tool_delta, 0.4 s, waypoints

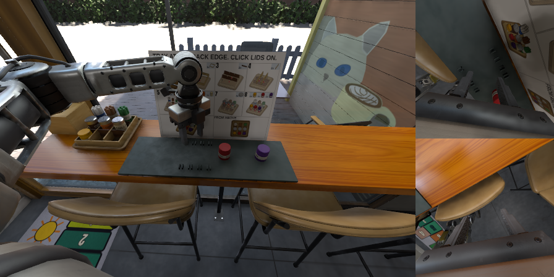R 510 229 159, 0 100 0, 96 0 -30, 70. L -49 326 360, -1 100 0, 73 1 68, 52. Base. Head 17 43. Camera 413, 0 68 73, 100 0 0

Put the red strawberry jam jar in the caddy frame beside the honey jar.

R500500500500500500500 L416569503500500500500 B500500500 E499500
